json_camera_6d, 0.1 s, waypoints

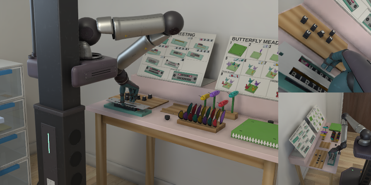R -57 49 1857, 0 96 29, 59 -24 77, 55, tips 16 10 125, 23 80 125, 6 80 125, -10 42 56, -22 41 51. Base. Camera 589, 2 -96 -27
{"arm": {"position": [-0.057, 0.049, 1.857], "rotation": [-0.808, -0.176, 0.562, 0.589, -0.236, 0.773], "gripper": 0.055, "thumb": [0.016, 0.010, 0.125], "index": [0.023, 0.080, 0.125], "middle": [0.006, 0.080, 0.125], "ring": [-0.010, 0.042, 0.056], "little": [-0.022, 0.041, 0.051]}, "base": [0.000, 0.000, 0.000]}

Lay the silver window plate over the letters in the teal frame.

{"arm": {"position": [-0.057, 0.053, 1.859], "rotation": [-0.810, -0.179, 0.558, 0.586, -0.235, 0.775], "gripper": 0.040, "thumb": [0.015, 0.018, 0.124], "index": [0.023, 0.076, 0.125], "middle": [0.006, 0.076, 0.124], "ring": [-0.009, 0.041, 0.057], "little": [-0.021, 0.040, 0.052]}, "base": [0.000, 0.000, 0.000]}
